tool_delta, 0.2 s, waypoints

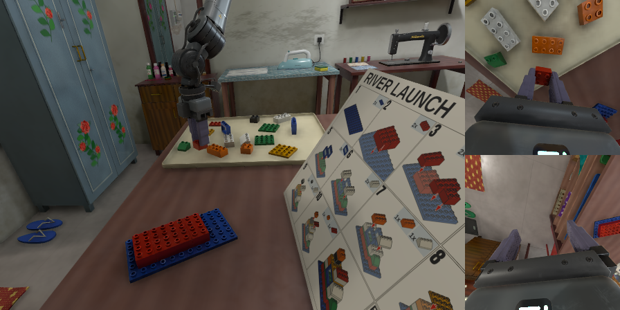R -483 138 384, 0 100 0, 94 0 35, 94. L -118 281 681, 0 100 0, 63 0 -78, 30. Base. Camera 351, -4 45 89, 100 9 0

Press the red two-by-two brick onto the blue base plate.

R500500500 L475546499500500496489 B500500500
